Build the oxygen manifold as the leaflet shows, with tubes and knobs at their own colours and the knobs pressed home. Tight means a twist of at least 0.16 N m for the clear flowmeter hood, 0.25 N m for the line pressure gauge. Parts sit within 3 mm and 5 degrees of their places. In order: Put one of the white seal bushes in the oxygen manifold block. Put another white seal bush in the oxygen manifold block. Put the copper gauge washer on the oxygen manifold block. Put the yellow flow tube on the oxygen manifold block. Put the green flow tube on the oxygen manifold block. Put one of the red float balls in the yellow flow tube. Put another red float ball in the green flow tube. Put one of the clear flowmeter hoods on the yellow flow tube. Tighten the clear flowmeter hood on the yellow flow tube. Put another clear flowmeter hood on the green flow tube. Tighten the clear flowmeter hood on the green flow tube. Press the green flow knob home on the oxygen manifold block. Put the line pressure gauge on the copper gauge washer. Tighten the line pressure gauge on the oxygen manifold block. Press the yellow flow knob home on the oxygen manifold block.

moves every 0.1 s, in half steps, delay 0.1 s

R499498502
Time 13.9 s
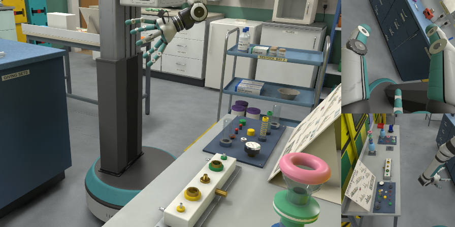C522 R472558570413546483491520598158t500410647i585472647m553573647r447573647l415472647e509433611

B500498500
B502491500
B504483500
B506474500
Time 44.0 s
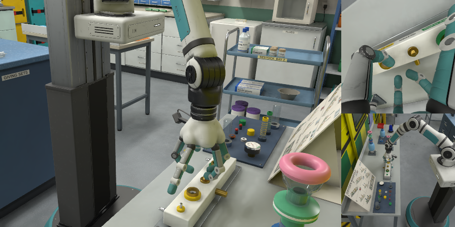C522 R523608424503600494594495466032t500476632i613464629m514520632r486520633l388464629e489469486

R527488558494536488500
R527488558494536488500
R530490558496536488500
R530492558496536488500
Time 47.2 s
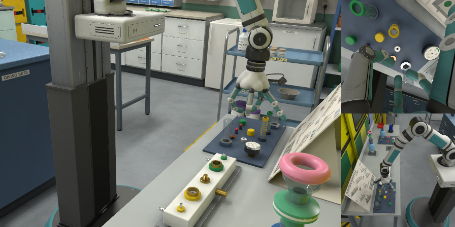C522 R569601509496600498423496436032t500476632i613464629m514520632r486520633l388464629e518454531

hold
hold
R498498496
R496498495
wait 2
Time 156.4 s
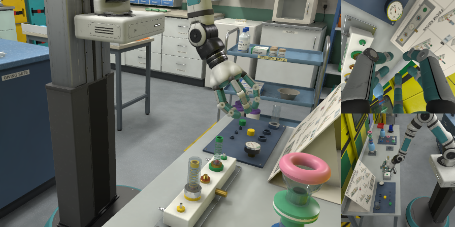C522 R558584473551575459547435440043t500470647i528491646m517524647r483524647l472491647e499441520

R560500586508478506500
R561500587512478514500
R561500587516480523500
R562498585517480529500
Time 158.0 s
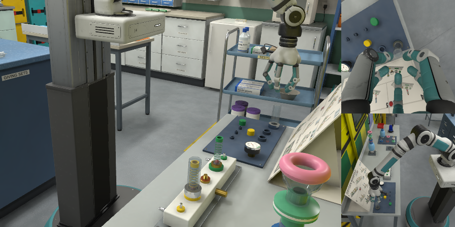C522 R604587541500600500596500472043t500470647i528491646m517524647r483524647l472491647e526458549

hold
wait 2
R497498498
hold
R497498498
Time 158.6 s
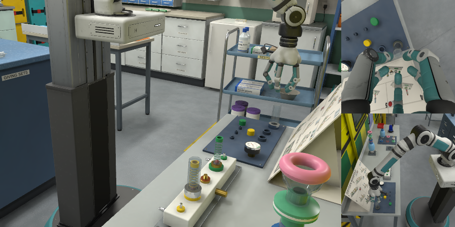C522 R604587541500600500596500473043t500470647i528491646m517524647r483524647l472491647e526459549

R497498498
hold
hold
R498524499
R498552499
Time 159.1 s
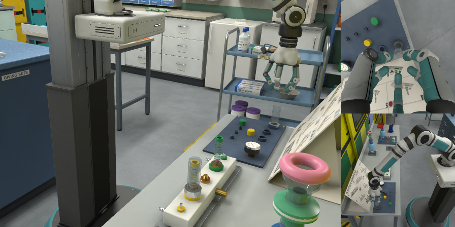C522 R604587541500600500596500473043t500470647i528491646m517524647r483524647l472491647e526458549

R497572498
R498574499
R496566499
R497546500
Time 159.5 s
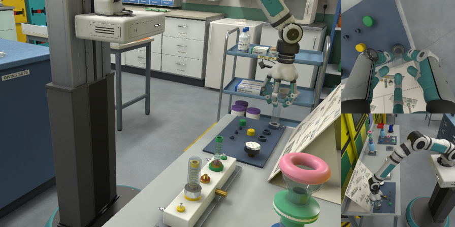C522 R604603541499600500596501473043t500470647i528491646m517524647r483524647l472491647e530467549

R498522499
R498506499
hold
Rt500503500i499501500m499499500r501498500l502500500
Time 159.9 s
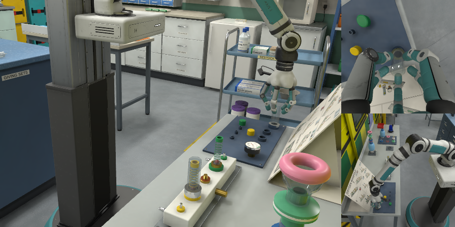C522 R604608541500600500596500473043t500470647i528491646m517524647r483524647l472491647e532472548

Rt500506500i496502500m497496500r503495500l505501500
Rt500506500
Rt500506500i495501500m497496500r504495500l505502500
Rt500506500i495501500m497496500r504495500l505502500
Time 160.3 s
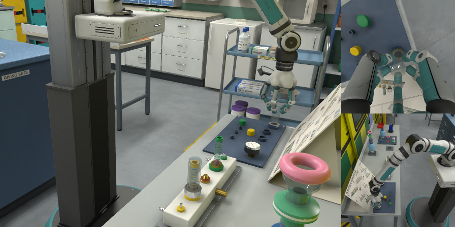C522 R604608541500600500596500473033t500476647i525492647m515521647r485520647l476492647e532472548

Rt500506500i495501500m497496500r504495500l505502500
Rt500501500i495502500m497496500l505502500
Rt500500499i495502500r500499499l506502500
Rt500506497i495502497m497496497r504493496l505502497
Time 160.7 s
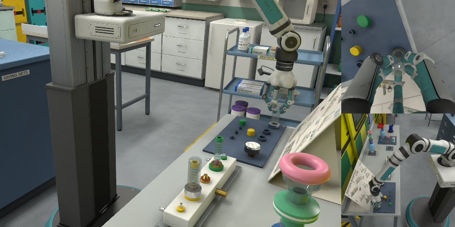C522 R604607541500600500596500473027t500479648i521493647m513517647r488517648l480494648e532472548

Rt500512495i489504494m493490494r509488493l512504493
Rt500516492i483505489m489485489r513483488l518506488
Ri482505489m489485489r513482488
hold
Rt500512494i486504492m491487492r510485491l514505492
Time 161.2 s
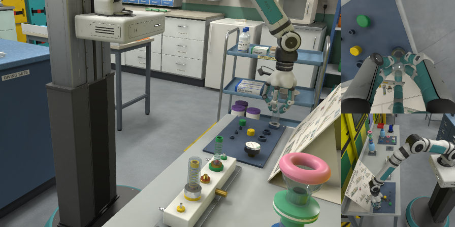C522 R604608541500600500596500473024t500481647i519494646m512517646r489517647l482494646e532472548

Rt500510495i488503494m492490494r508487493l512504494
Rr508487492
Rl512504493
R497494498501498498500
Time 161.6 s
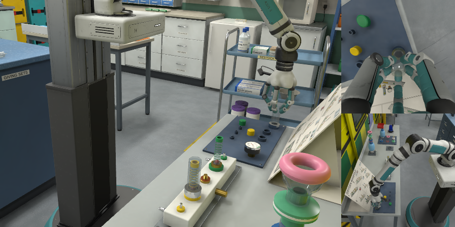C522 R604608541500600500596500473024t500481647i519494646m512517646r488517647l482494647e532472548

R492476494499490492500
R484456484496482485500
R469442464495478479500
R454442443493478475500
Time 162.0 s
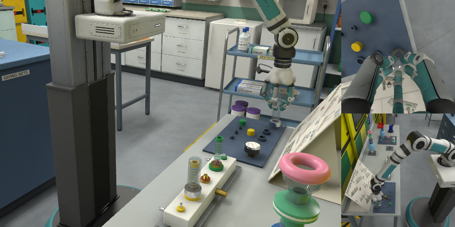C522 R603603539506600499598494479024t500481647i520494646m512517646r488517647l482494646e530466548

R445448429490478476500t500511495i487503493m492488493r509486492l513505493
R439454423487478476500i486504492m492487492r510485491l514505492
R436460421483478479500
R439464423482480480500t500512494
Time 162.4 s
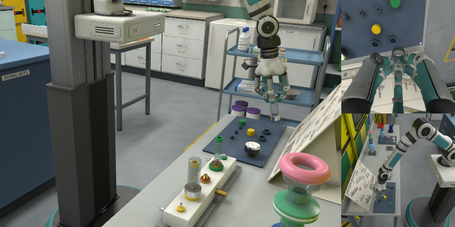C522 R593592525524597494597476497024t500481647i519494646m512517646r488517647l482494646e518449542

R452474439484484484500i485504492m491487492
R465482456487490491500t500511495i488503494m492490494r508487493l512505494
R471486465489492492500
R472486463489492492500
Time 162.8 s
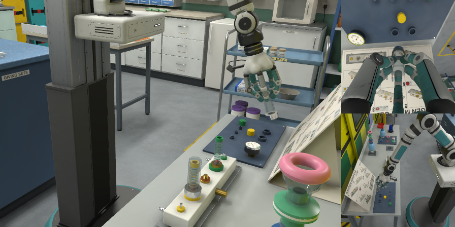C522 R583586512537592487593465512024t500481647i519494646m512516646r488517647l482494646e509442537

R467484457486490492500r509487492l512504493
R453478438480488491500
R440474421476486496500
R436472414482482512500m492489493r509486492l513505493
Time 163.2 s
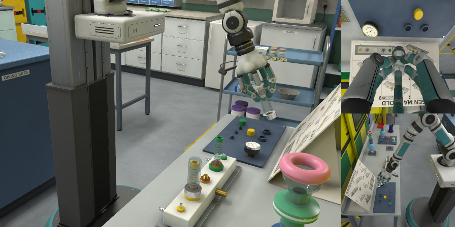C522 R576583502544588481589461524024t500481647i519494646m512517646r488517647l482494647e504438534

R436474414490482528500t500512494i486504493m491487492r510485491l514505492
R439474413497482532500t500513493i484504491m490486490r511483489l516506490
R438474410500482532500t500514492i483505490m489485489r512482488l517506489
R436474411503480531500m489485490l517506490
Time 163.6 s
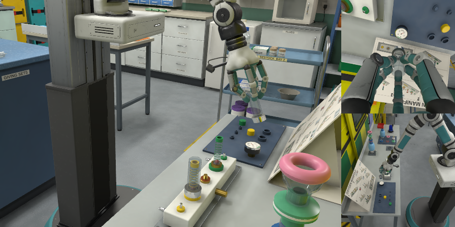C522 R563578484533592478589477539024t500481647i519494646m512517646r488517647l482494646e496434528

R436476414505478531500
R439476413509478529500t500514493
R440478414512478525500
R443480418513478524500
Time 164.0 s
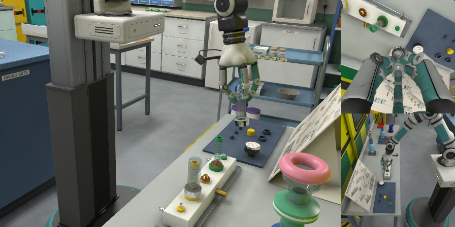C522 R549573465516598486585494552024t500481647i519494646m512516646r488516647l482494646e490435520

R448484427514478522500
R459488444513478516500
R470490462510480510500
R485492482
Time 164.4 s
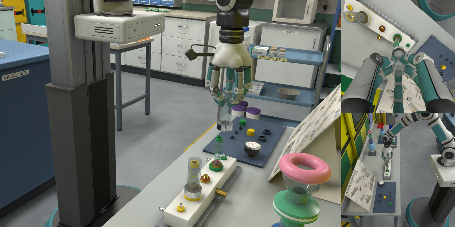C522 R538570450502600498575500566024t500481647i519494646m512516646r489516647l482494646e488440510

hold
R499498502499500502500
hold
R499498502500500500500
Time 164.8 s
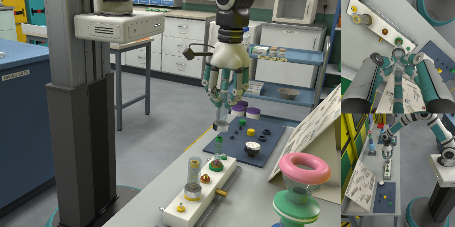C522 R536569447500600500572500569024t500481647i519494646m512516646r489516647l482494646e488441509

hold
hold
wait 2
R499498504
hold
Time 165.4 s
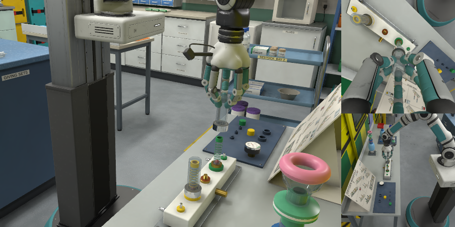C522 R536569447500600500572500569024t500481647i519494646m512516646r489516647l482494646e488441509

hold
hold
R499518502500484500500
R499538502500468500500
